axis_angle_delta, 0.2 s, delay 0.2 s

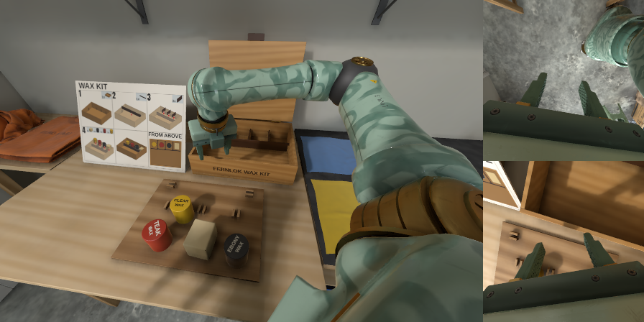R 529 -295 133, 28 -13 -95, -43 -90 -1, 66. L 378 240 238, -1 0 -100, -94 -34 0, 54. Base. Head -46 40. Camera 190 -61 440, 53 -55 -64, -72 -70 0

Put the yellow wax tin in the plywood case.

right position: -1.9 6.8 -0.1; rotation: -0.13 -0.31 0.94 9.9; gripper: 7.2
left position: 0.0 0.0 0.0
base: 0.0 0.0 0.0
head: -0.1 0.2
